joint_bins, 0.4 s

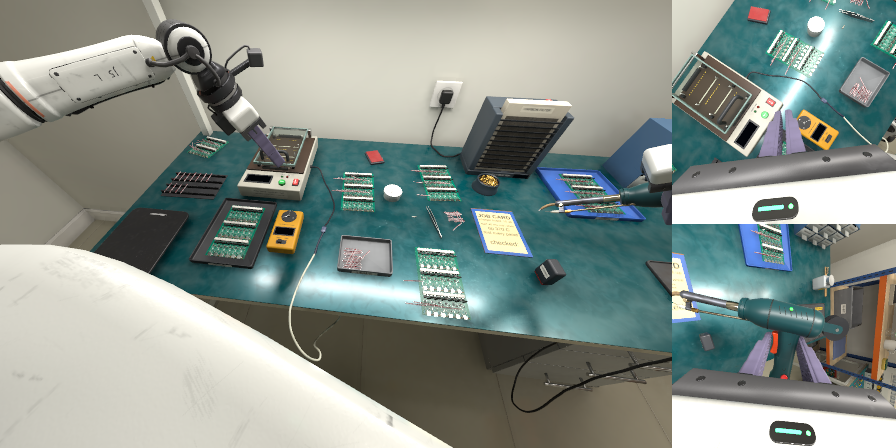R joints 112 31 -117 76 -108 88 -146, 637 -363 234, 32 -56 -76, 3 -80 61, 46. L joints 94 76 -88 99 -86 72 -5, 515 386 174, 35 -20 -92, -47 -88 1, 7. Torso joints 304. Base. Head 27 50. Camera 139 35 519, 57 29 -76, 45 -89 0

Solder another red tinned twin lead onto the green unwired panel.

128 128 128 128 128 128 128 87 120 162 135 117 124 117 129 17 128 128 128 128 128 128
